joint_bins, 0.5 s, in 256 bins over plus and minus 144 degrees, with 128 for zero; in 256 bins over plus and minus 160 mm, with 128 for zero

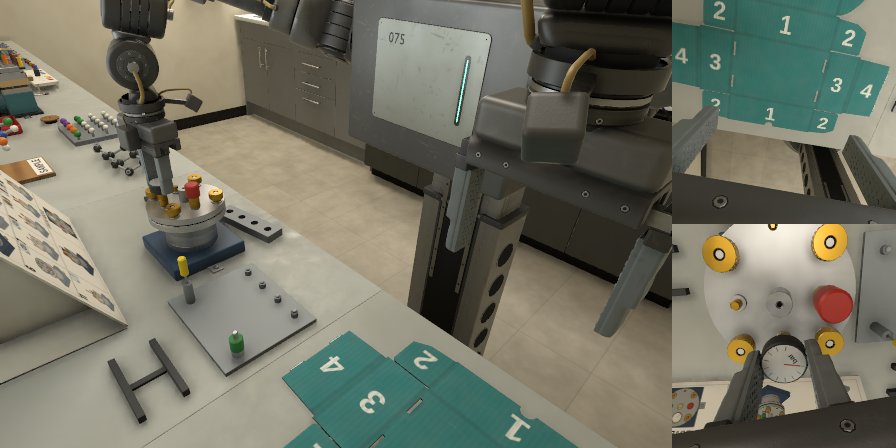R joints 115 38 -116 113 -73 14 153, 490 -280 166, 0 0 -100, -17 99 0, 37. L joints -26 139 40 121 -67 37 157, 424 346 323, 0 0 -100, 0 -100 0, 110. Torso joints 752. Base. Camera 697 438 517, -56 -63 -53, -76 65 3

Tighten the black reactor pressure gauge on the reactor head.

128 128 128 128 128 128 122 120 128 128 128 128 128 128 128 255 128 128 128 128
